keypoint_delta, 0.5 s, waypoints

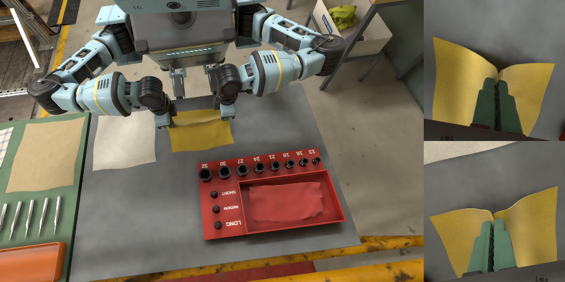R -198 715 400, 6 100 2, -10 -2 100, 2. L 11 709 423, -5 100 -1, 10 -1 -99, 3. Base. Camera 775, -5 91 41, 100 6 0

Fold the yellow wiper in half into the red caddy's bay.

R501462500498500501499501492 L500467503501499489500500498 B500500500
